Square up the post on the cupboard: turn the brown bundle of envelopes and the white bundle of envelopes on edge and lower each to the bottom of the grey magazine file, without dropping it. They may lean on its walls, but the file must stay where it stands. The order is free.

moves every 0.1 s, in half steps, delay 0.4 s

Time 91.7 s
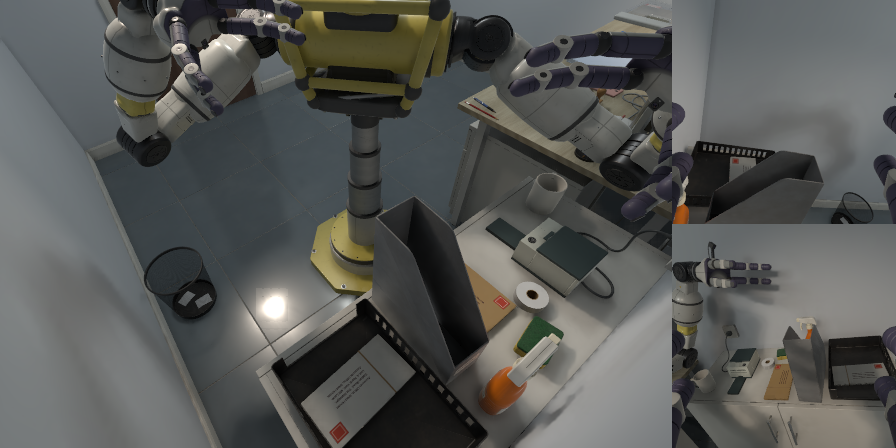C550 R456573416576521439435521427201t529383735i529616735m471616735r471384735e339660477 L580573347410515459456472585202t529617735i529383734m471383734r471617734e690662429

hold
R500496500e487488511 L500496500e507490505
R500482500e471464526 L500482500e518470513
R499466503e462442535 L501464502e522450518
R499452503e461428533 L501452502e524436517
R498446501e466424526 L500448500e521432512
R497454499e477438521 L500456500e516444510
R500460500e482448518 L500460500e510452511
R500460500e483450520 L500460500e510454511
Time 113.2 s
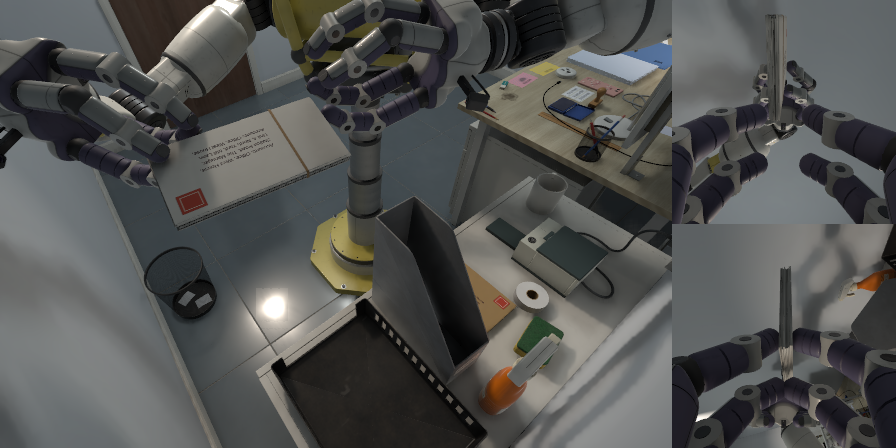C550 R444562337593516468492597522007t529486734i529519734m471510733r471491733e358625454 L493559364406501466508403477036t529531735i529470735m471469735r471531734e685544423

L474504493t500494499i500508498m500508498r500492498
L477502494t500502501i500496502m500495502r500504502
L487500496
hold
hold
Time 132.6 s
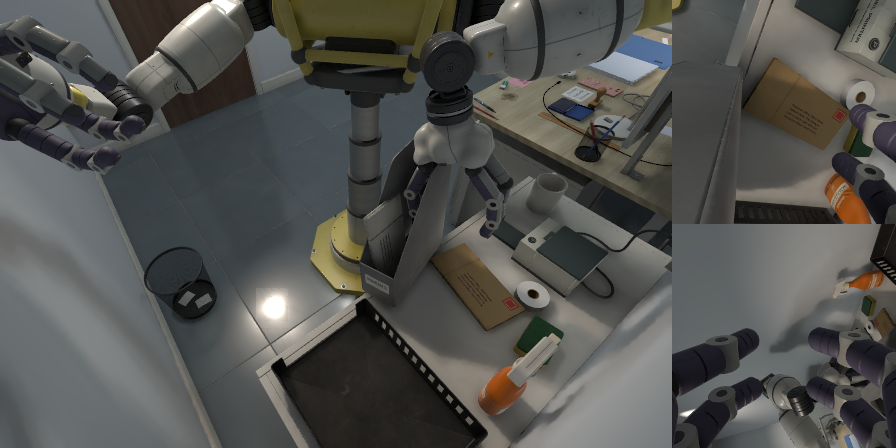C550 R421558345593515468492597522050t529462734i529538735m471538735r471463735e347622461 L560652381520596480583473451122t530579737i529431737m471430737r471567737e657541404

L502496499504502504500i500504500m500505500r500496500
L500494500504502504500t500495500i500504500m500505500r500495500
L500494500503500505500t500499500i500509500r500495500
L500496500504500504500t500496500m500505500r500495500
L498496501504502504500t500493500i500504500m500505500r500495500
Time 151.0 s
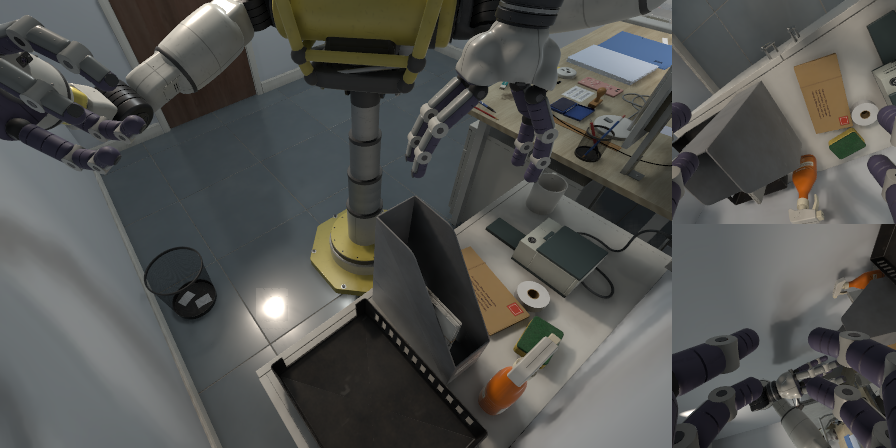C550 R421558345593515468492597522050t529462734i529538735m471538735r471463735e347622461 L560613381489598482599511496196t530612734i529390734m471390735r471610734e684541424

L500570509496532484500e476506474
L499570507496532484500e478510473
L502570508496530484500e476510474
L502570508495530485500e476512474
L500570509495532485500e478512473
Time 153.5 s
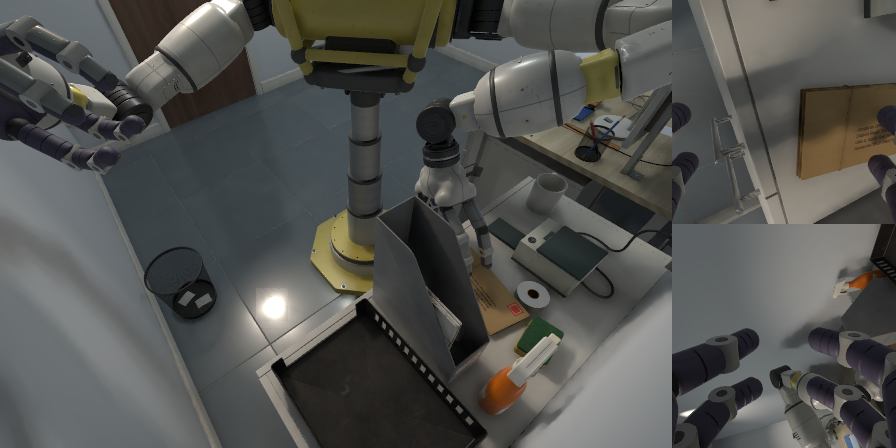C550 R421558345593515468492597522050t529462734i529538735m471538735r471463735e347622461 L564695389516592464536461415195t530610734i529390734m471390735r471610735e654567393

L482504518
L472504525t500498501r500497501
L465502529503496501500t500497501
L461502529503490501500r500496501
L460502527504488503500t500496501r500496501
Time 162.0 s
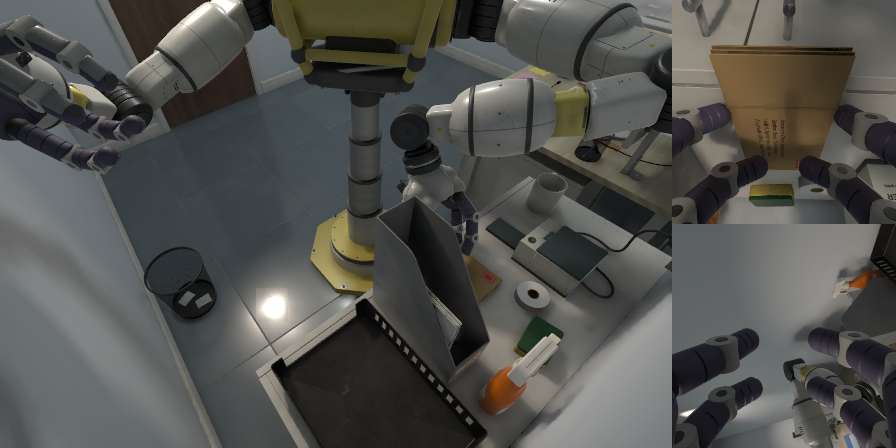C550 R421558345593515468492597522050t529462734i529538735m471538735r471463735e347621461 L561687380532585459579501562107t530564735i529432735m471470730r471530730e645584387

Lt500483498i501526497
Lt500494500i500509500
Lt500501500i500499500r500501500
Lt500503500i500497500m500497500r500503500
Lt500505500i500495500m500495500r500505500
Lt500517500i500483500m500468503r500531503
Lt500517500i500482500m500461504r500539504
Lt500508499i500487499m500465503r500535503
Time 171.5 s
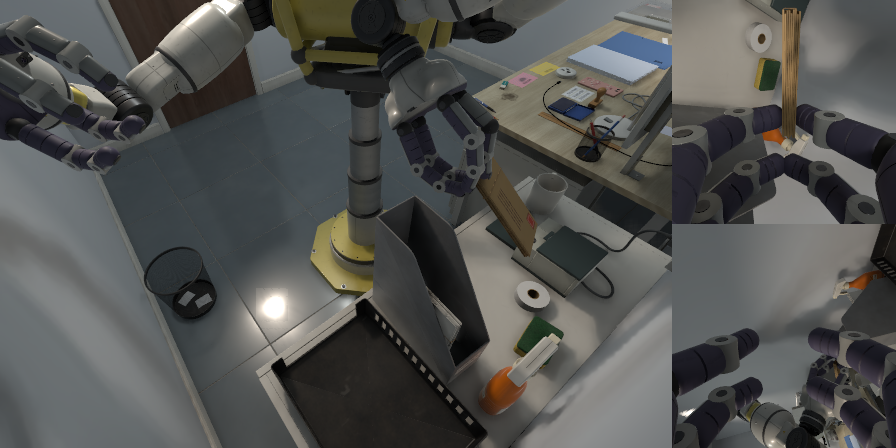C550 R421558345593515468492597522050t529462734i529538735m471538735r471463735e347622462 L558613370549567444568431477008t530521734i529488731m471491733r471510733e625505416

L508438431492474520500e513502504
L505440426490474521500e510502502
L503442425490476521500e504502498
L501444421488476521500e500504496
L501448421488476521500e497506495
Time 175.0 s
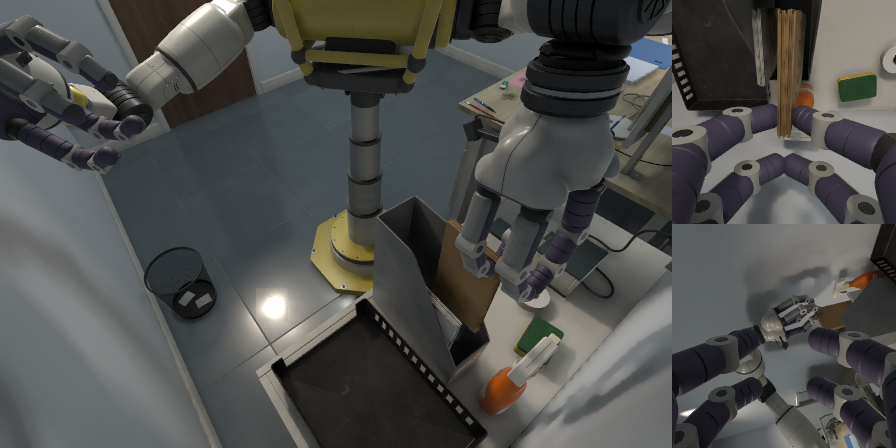C550 R421558345593515468492597522050t529462734i529538735m471538735r471463735e347622461 L555608314501597477585511552008t529519733i529485734m471491733r471510733e647531405

L517578498498500510500i501525489e541534502
L513578500498500510500e541540502
L513578498498500510500e541542502
L513570498498500510500e537538502
L509554500500500509500e528530502
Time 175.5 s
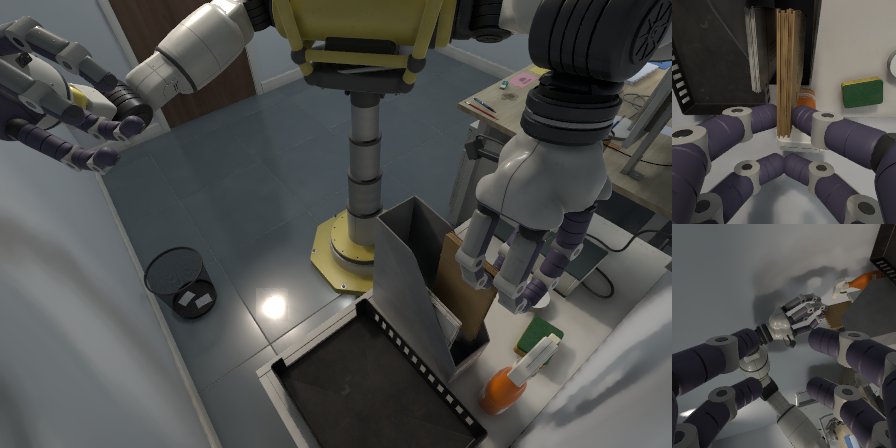C550 R421558345593515468492597522050t529462734i529538735m471538735r471463735e347622461 L557620313497597477584515552008t529519733i529485734m471491733r471510733e654537404

L505530502
hold
L500498500
hold
hold
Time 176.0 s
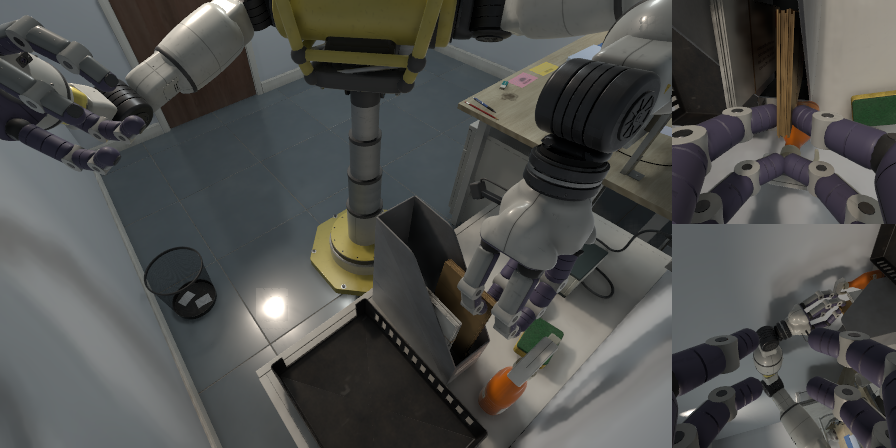C550 R421558345593515468492597522050t529462734i529538735m471538735r471463735e347622461 L560638313490597476583521552008t529519733i529485734m471491733r471510733e662546404

L502504499
L500508500500498500500
L500510500
L500508500
hold
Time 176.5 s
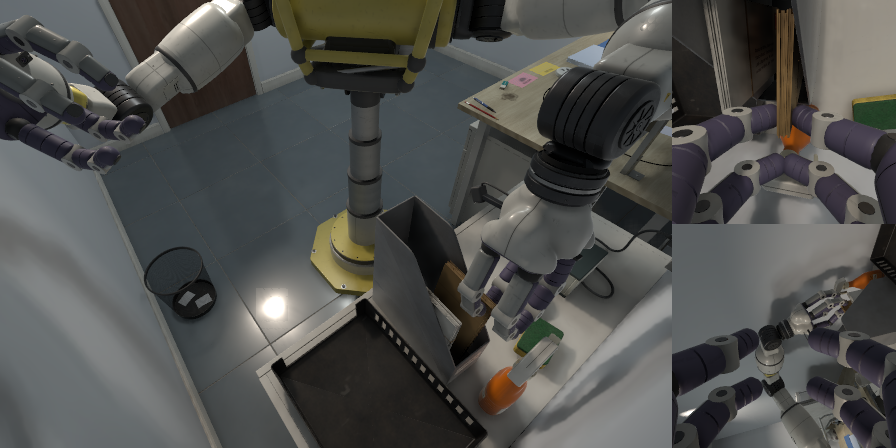C550 R421558345593515468492597522050t529462734i529538735m471538735r471463735e347622461 L560639313490597476583522552008t529518733i529485734m471491733r471510733e662546404

L500504500
L500504500
L500506500
hold
L500500500
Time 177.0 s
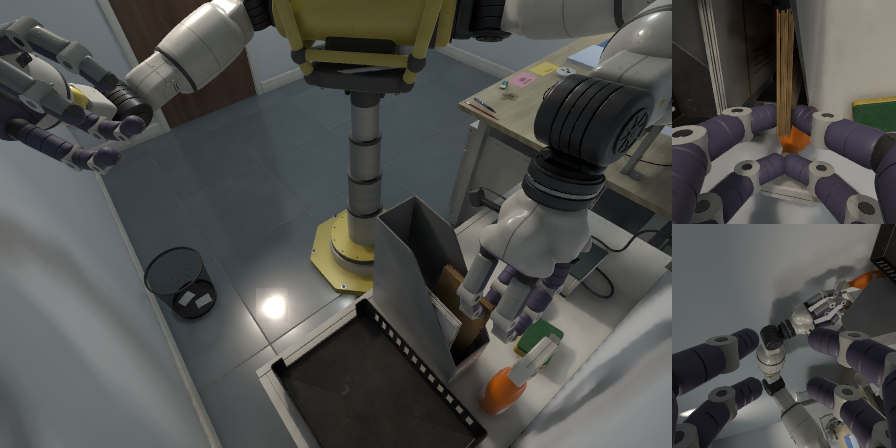C550 R421558345593515468492597522050t529462734i529538735m471538735r471463735e347622461 L560641313490597476582522553008t529518733i529485734m471491733r471510733e662547404

hold
L500500500
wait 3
Lt501480491m500528486r500472486
Lt500490496i500512495m500514494r500486494
Lt500501500i500500501m500500501r500500501
Lt500502500i500498500m500498500r500502500
Lt500504500i500496500m500496500r500504500
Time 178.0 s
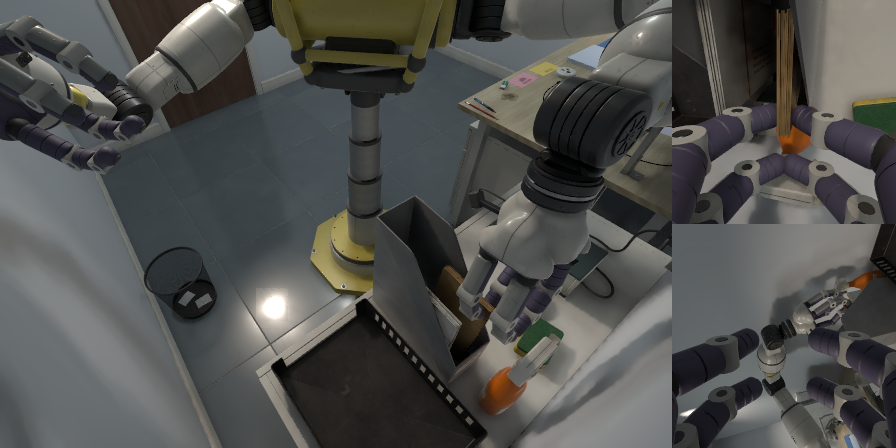C550 R421558345593515468492597522050t529462734i529538735m471538735r471463735e347622461 L560641313490597476582522553008t529518733i529485734m471491733r471510733e662547404

Lt500511500i500488499m500484499r500515499
Lt500513501i500487500m500484500r500515500
Lt500507501i500491501r500513501
Lt500499501m500493501
hold
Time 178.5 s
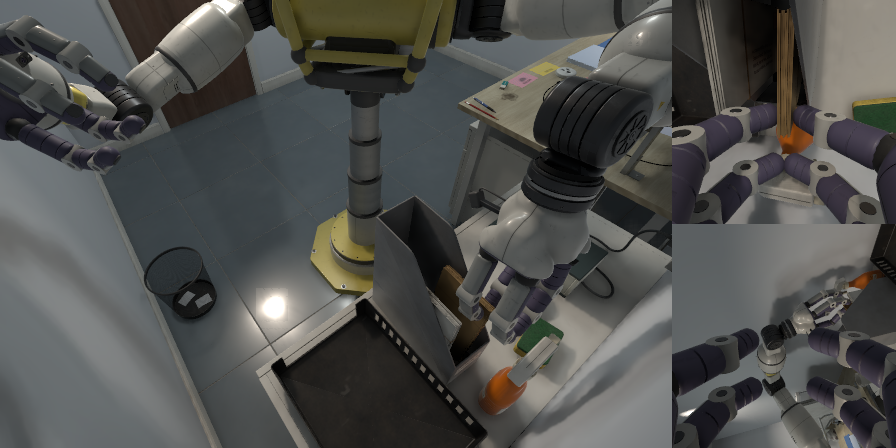C550 R421558345593515468492597522050t529462734i529538735m471538735r471463735e347622461 L560641313490597476582522553015t529522733i529482734m471488734r471513734e662547404

hold
Lr500501500
hold
L503486501
L504464503
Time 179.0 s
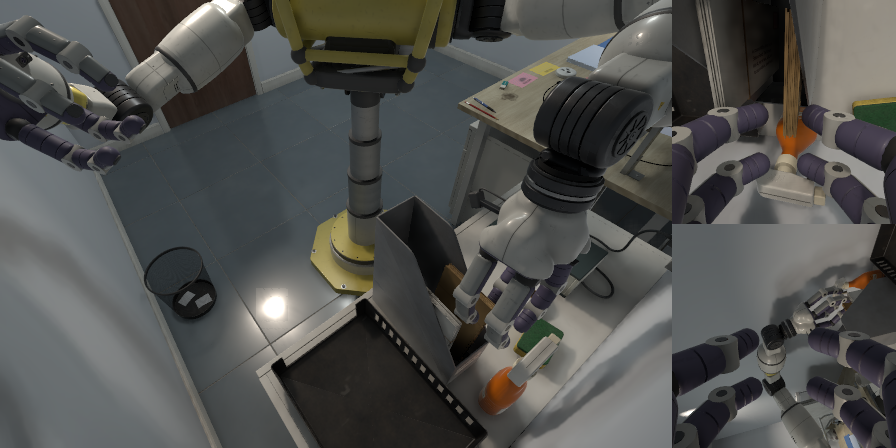C550 R421558345593515468492597522050t529462734i529538735m471538735r471463735e347622461 L560641313490597476582522553032t529529735i529471735m471471735r471528734e662547404

L507446505
L507440505
L512434510500500500500e509474518
L517424516e512470523
L522410522e516470528
L525408528e516470528
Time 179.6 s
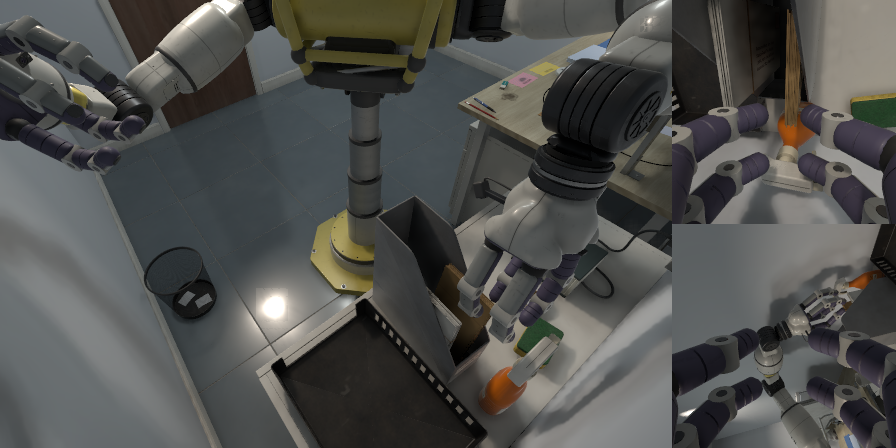C550 R421558345593515468492597522050t529462734i529538735m471538735r471463735e347622461 L561633314490596475582522553032t529529735i529471735m471471735r471529734e664545406

L526406525e515472526
L526410525e510472524
L521424521e506476521
L517440516e503480514
L510464511
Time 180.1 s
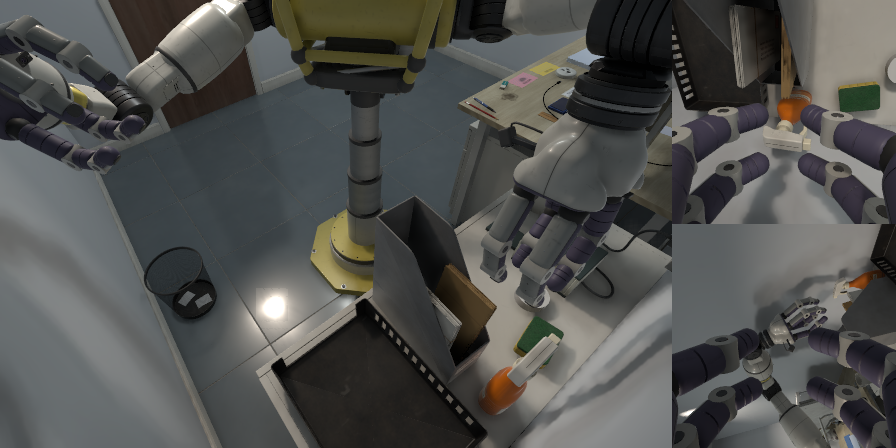C550 R421558345593515468492597522050t529462734i529538735m471538735r471463735e347622461 L567610319489596475582523553032t529529735i529471735m471471735r471529734e669537413

L504486503
hold
hold
L500500500
hold
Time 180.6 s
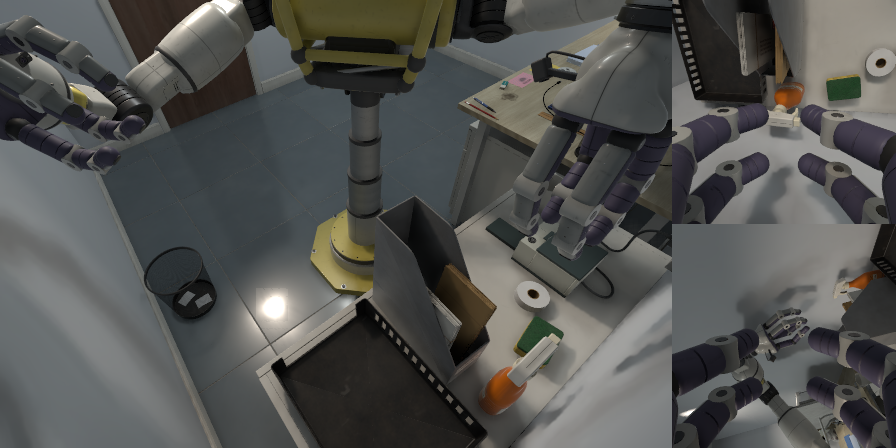C550 R421558345593515468492597522050t529462734i529538735m471538735r471463735e347622461 L571593324489596475582523553032t529529735i529471735m471471735r471529734e671533417

hold
L500500500
hold
hold
hold
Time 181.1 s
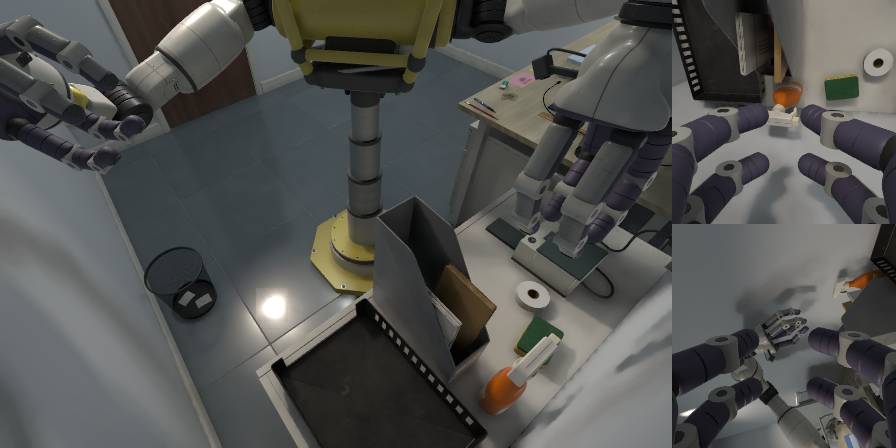C550 R421558345593515468492597522050t529462734i529538735m471538735r471463735e347622461 L571594323490596476582522553032t529529735i529471735m471471735r471529734e670533417

hold
hold
hold
hold
hold
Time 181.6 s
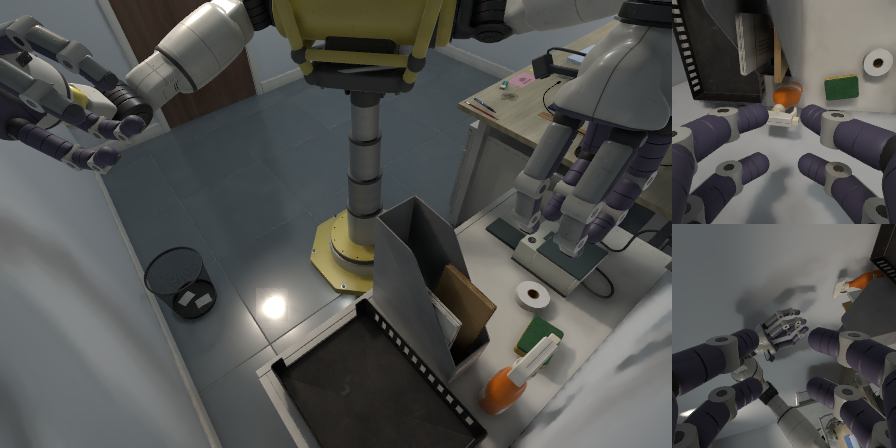C550 R421558345593515468492597522050t529462734i529538735m471538735r471463735e347622461 L571594323490596476582522553032t529529735i529471735m471471735r471529734e670533417

hold
hold
hold
hold
hold
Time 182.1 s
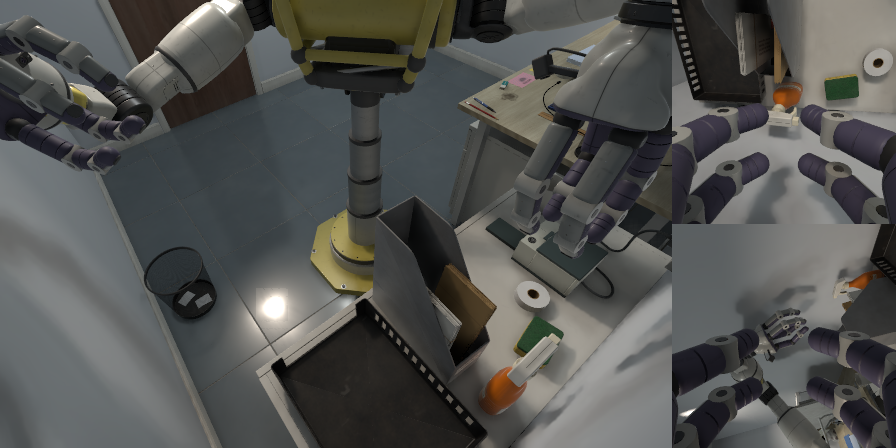C550 R421558345593515468492597522050t529462734i529538735m471538735r471463735e347622461 L571594323490596476582522553032t529529735i529471735m471471735r471529734e670533417

done
